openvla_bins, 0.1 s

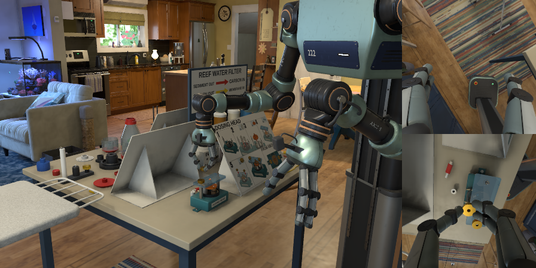R 10 119 1331, 0 97 24, 90 11 -42, 15, tips 0 -19 145, 12 13 146, -12 13 146. L 175 144 748, -33 93 13, -31 -24 92, 126, tips 0 75 145, 12 -74 147, -12 -74 147. Base. Camera 1386, 1 -97 -25

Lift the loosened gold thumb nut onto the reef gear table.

115 134 124 127 171 139 0 128 128 128 128 128 128 128 128 128 128 128 128 128 128 128 255 128 128 128 128 128 128 128 128 128 128 128 128
